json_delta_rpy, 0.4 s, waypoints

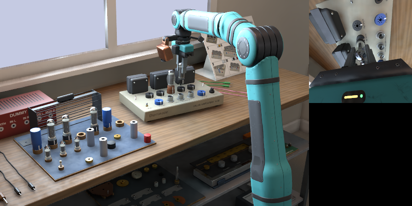R 701 -344 157, 0 0 -100, -93 36 0, 28. Camera -352 1100 762, 59 -70 -40, -76 -64 1

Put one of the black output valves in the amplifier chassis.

{"arm": {"position": {"x": -1.7, "y": 0.6, "z": -25.5}, "grip": 0.00}}
